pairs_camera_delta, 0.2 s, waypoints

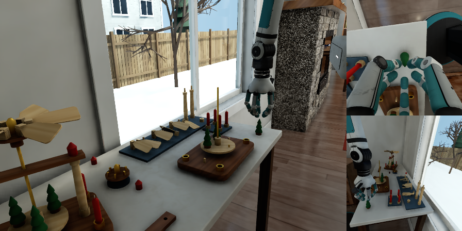R 362 -12 1017, 5 95 30, -13 31 -94, 30, tips 0 -23 147, 22 -7 146, 14 19 146, -13 19 147, -22 -7 147. Base. Camera 423, -5 -95 -31

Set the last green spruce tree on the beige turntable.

position x=+2 y=+20 z=+4 rotation rx=-0.1 ry=+0.0 rz=+0.0 grip=+1 thumb thumb_x=+0 thumb_y=+0 thumb_z=+0 index index_x=+1 index_y=+0 index_z=+0 middle middle_x=+0 middle_y=+0 middle_z=+1 ring ring_x=+0 ring_y=+0 ring_z=+0 little little_x=+0 little_y=+0 little_z=+0
